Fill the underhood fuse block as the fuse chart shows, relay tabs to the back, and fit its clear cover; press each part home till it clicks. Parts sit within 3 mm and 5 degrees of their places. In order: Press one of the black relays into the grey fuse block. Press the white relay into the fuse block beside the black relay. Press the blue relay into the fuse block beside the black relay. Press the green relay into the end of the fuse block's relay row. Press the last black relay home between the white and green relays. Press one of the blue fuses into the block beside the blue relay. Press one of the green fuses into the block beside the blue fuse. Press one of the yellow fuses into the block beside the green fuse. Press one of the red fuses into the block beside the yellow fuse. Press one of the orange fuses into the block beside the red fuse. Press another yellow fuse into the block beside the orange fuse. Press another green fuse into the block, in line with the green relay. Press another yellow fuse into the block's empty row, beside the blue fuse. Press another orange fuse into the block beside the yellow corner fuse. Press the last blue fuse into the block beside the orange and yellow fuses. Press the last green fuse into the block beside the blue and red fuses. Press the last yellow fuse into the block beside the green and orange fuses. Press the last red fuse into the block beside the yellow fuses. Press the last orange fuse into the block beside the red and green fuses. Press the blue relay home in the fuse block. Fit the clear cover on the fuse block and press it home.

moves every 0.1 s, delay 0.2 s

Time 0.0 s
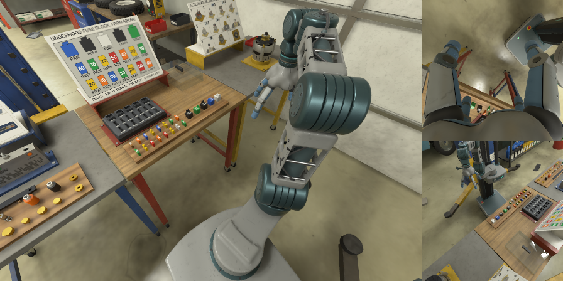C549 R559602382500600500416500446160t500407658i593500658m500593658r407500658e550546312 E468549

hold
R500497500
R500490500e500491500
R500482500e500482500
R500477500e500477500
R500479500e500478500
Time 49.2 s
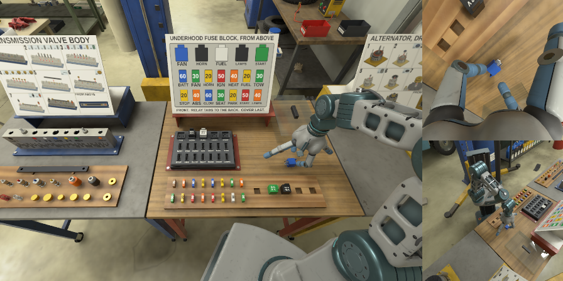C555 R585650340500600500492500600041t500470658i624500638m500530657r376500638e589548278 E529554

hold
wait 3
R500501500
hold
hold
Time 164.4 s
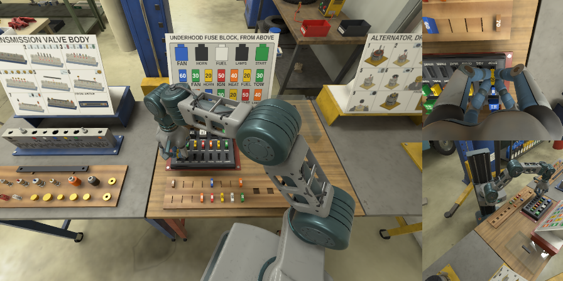C555 R469645341500600502430499571013t500484656i516500656m500516656r485500656e528564301 E529554

R501513500
R501513500
R501513500
Ri482500490
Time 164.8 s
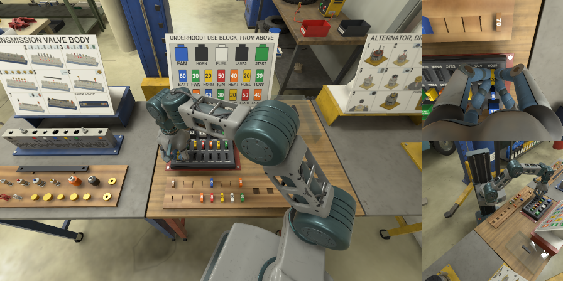C555 R469649341500600502430498571013t500484655i516500655m500516656r485500656e528565302 E529554

R501510500
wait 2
R501505500t500505497i491500495m500491495r510500495
R501501500t500500501i500500501m500499500r500500501
R501499500t500498500i502500500m500502500r498500500
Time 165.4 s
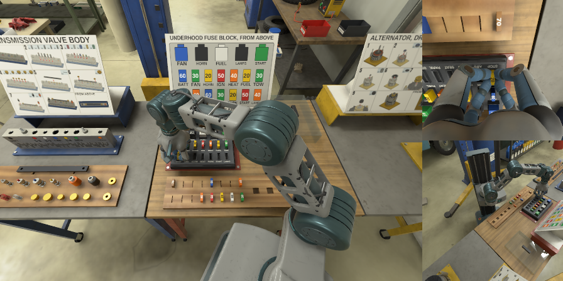C555 R469649341499600502430498571013t500484655i515500655m500516656r485500656e527565302 E529554

R501497500t500496500i504500500m500504500r496500500
R501492500t500492500i508500500m500507500r491500500
R501484499t500491501i509500501m500509501r490500500
R503480494t500494501
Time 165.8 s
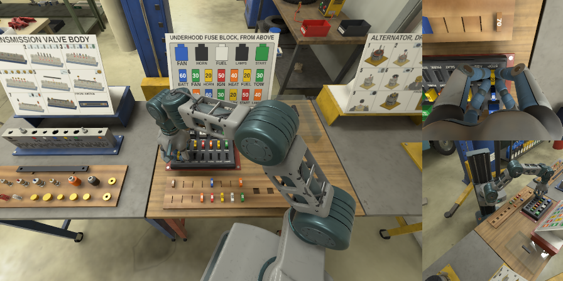C555 R469649341500600502430499571019t500481656i518500656m500519656r482500657e528565301 E529554

R507480487i502500501m500502501r499500501
R515487474499499500500t500504499i494500498m500493498r508500498
R523495462499498500500t500503501i498500501m500497501r503500501
R527499455499498500500t500503499i494500498m500494498r505500498
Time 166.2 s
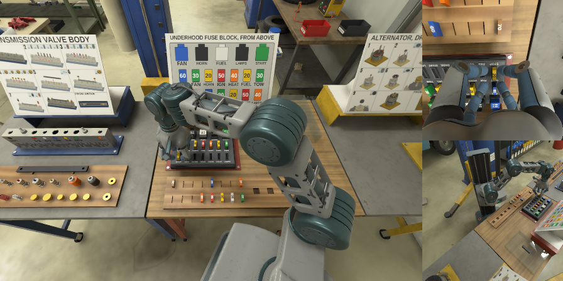C555 R471642338500600502430499571035t500473657i526500657m500527657r473500657e531561299 E529554

R528500452498498500500t500500501i501500501m500501501r498500501
R528503452
R527506454
R524511460
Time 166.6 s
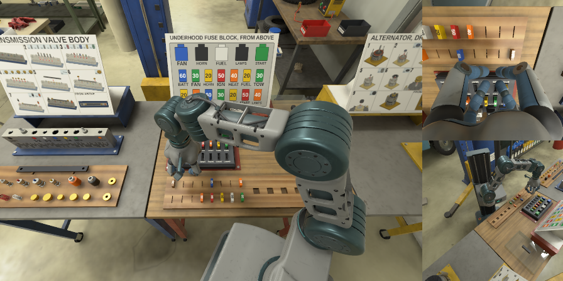C555 R481640321500600501428499569026t500477656i522500656m500522656r478500656e543554289 E529554

R519515468
R512517480
R506515490e501504495
R502510496
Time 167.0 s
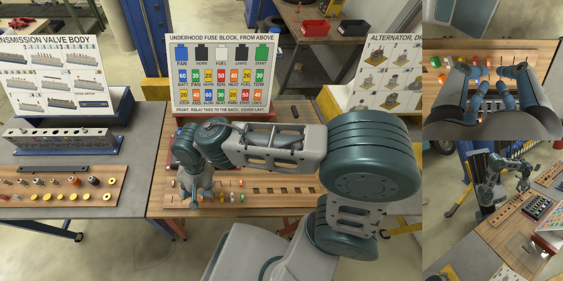C555 R491645304500600501428499569029t500476657i524500657m500523657r476500657e553550280 E529554

R501505499
hold
hold
hold
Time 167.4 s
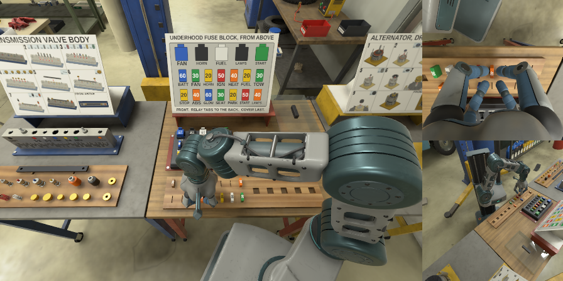C555 R493649301500600500428500569029t500476657i524500657m500523657r476500657e553551278 E529554

R501507500
R501513501
R501515501
R501513500
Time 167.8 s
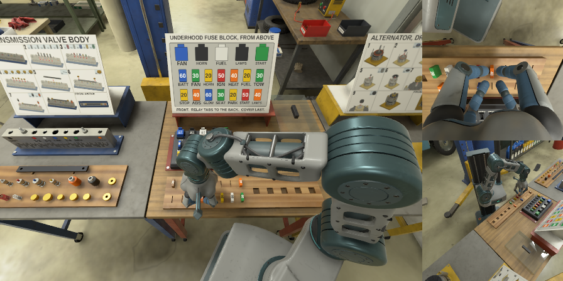C555 R493650301500600500428500569029t500476657i524500657m500523657r476500657e553551279 E529554

R500508499
hold
hold
Rt500505500i496500500m500495500r504500500
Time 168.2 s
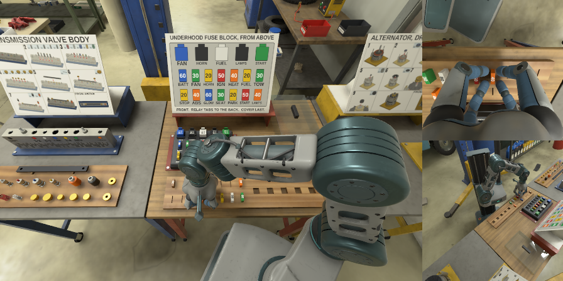C555 R493656301500600500428500569029t500476657i524500657m500523657r476500657e551552279 E529554

hold
Rt500505500i496500500m500495500r504500500
Rt500505500i496500500m500495500r504500500
Ri496500500r504500500
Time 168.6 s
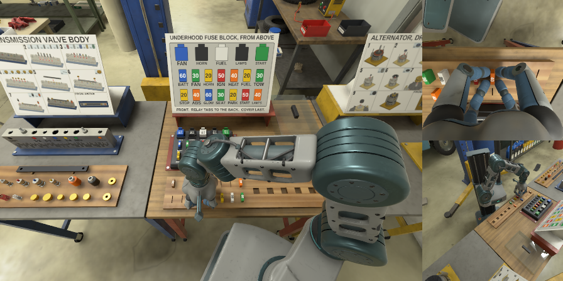C555 R493656301500600500428500569020t500480658i521500657m500520657r479500657e551552279 E529554

Rt500505497i493500496m500493496r507500496
Rt500509494i485500492m500485491r515500492
Rt500511493i483500490m500482489r517500490
R500499500t500511494i482500490m500482490r517500491
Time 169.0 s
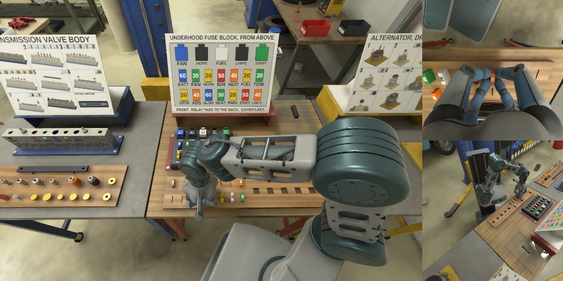C555 R493656301500600500428500569014t500484657i518500657m500516657r483500657e551552279 E529554

R500492500i482500490m500481489r518500490
R500483501t500511494
R499473504
R497468508
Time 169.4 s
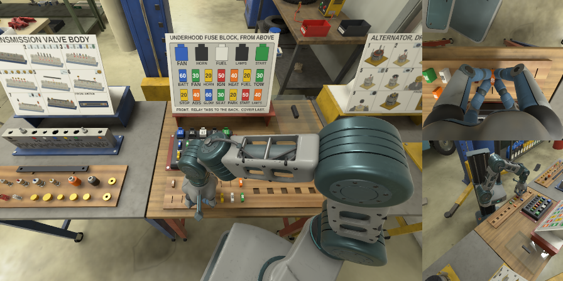C555 R493653301500600500428500569012t500485656i516500656m500515656r484500656e551552279 E529554

R493471518
R489478528
R484488540
R480495548
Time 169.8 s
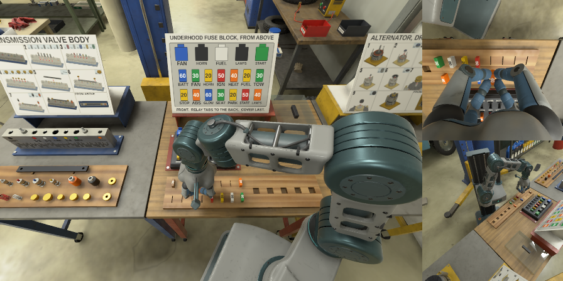C555 R491641307499600500428500569012t500485656i516500656m500515656r484500656e554550280 E529554

R479499552
R479500552
R481503547
R484505539
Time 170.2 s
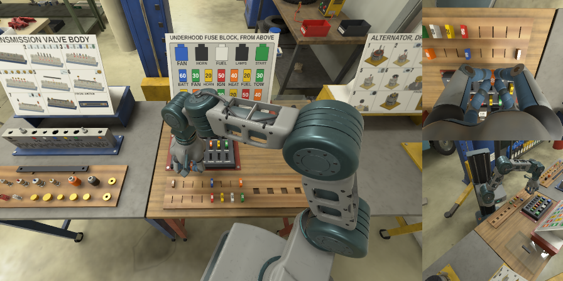C555 R483639326500600499428501569012t500485656i516500656m500515656r484500656e544554290 E529554

R490506524
R496506511
hold
hold
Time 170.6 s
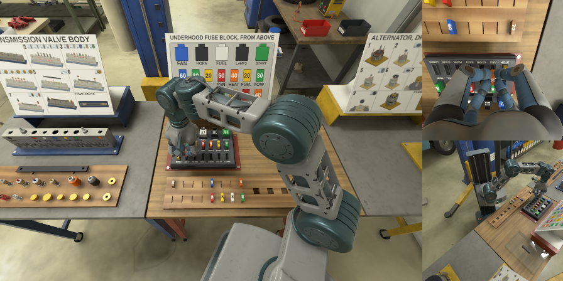C555 R477641340500600499428501569012t500485656i516500656m500515656r484500656e535560300 E529554

hold
R500506499501499501500
R500512498501498501500
R501514499
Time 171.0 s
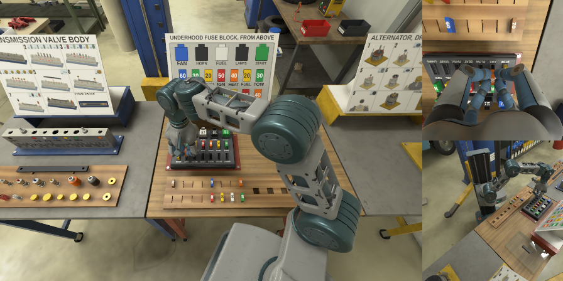C555 R477642341500600500428500569012t500485656i516500656m500515656r484500656e535560300 E529554

R501513500
R500513500
R500512499
R501513500
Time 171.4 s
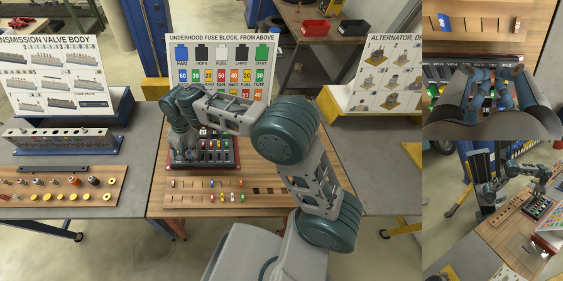C555 R477647340499600501427499568012t500485656i516500656m500515656r484500656e535561300 E529554

R501514500
R501513500
hold
hold
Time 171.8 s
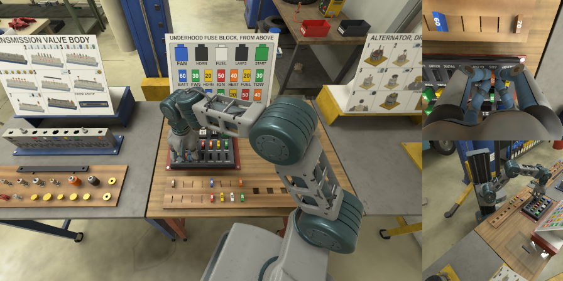C555 R477649341498600501427498568011t500485655i516500655m500515656r484500656e534562301 E529554

R501506500499500499500t500506497i491500495m500490495r509500495
R501502500t500500501i500500501m500501500r500500501
R501500500t500498500i502500500m500502500r498500500e501504500
R501498500t500496500i504500500m500504500r496500500
R500492500t500492500i508500500m500508500r492500500
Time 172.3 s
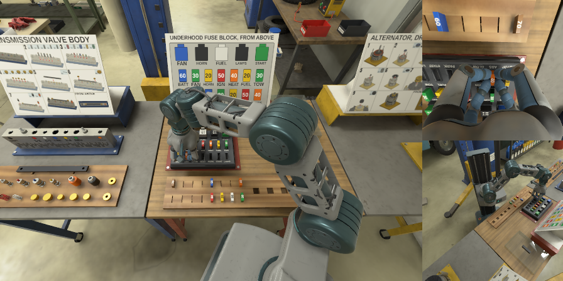C555 R477649340499600501427499568013t500484656i517500656m500516656r483500656e534562301 E529554

R501484499t500490501i509500501m500510501r490500501
R505480495t500493501r493500501
R511480489t500498501i502500501m500501501r498500501
R522487477t500505499i493500498m500492498r507500498
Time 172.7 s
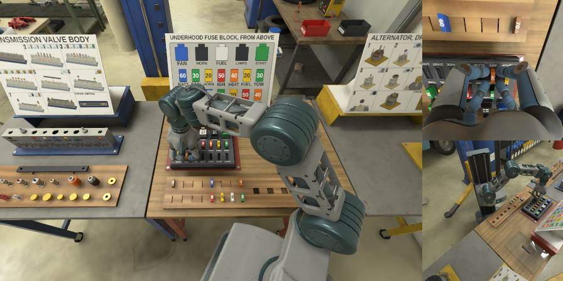C555 R477646340499600500427499568029t500476656i524500656m500524657r476500656e535562300 E529554

R532495466500501499500t500503500i497500500m500497500r503500500
R538501461t500504499i493500498m500494498r506500498
R538504461499501499500t500498501i502500501m500502501r498500501
R533510467t500504499i494500498m500493498r506500498
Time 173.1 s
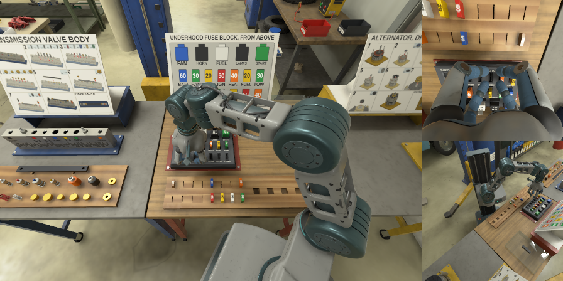C555 R486640331499600501427499568027t500477656i523500656m500522656r477500656e544556292 E529554

R526515474t500499501i502500501m500503501r498500501
R516517484
R508516492i504500502
R502511497m500502501r498500501
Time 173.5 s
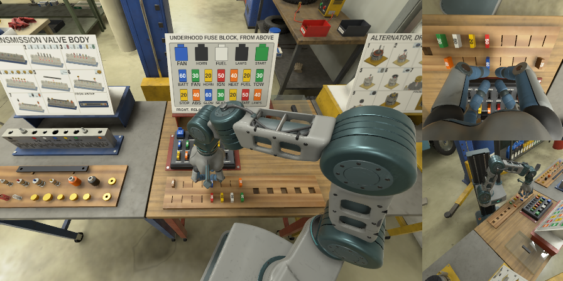C555 R500644318500600501428500569022t500478656i520500656m500520656r480500656e556551283 E529554

R500506499
R500502500
hold
hold
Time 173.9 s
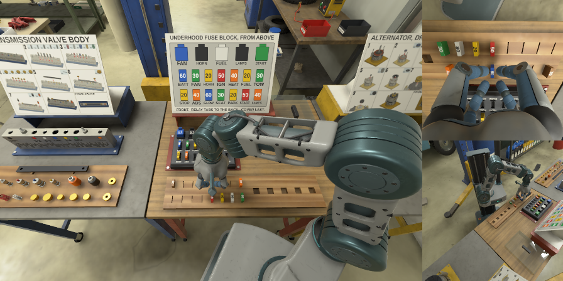C555 R502649315500600500428500569029t500476657i524500658m500524657r476500657e556551282 E529554

R500507499
R500513498
R500515499
R501513500
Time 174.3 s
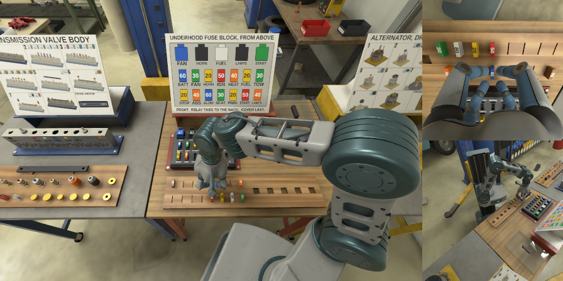C555 R502651315500600500428500569029t500476657i524500658m500524657r476500657e556551282 E529554

R501508500
hold
hold
Rt500505500i495500500m500495500r504500500
